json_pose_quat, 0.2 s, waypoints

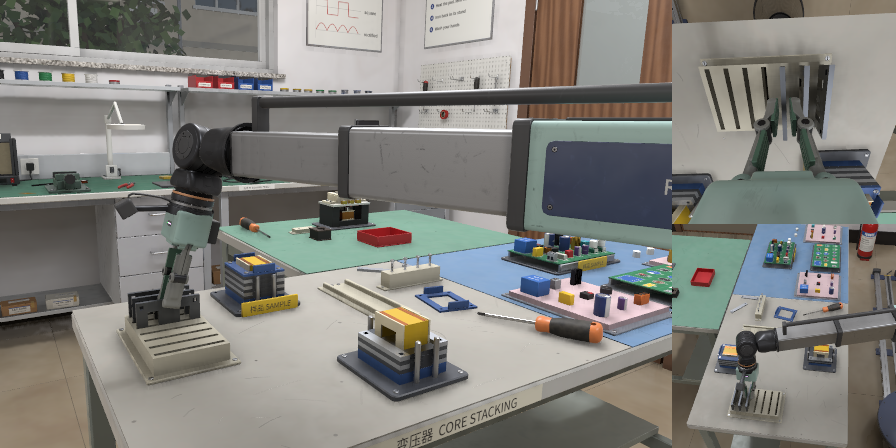R 838 296 73, 1 26 -97, 100 0 1, 14. Base. Camera 25 510 343, 83 -52 -19, -53 -85 2
{"arm": {"position": [0.838, 0.296, 0.073], "rotation": [0.089, -0.702, -0.700, -0.095], "gripper": 0.014}, "base": [0.000, 0.000, 0.000]}

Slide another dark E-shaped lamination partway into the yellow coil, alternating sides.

{"arm": {"gripper": 0.000}}
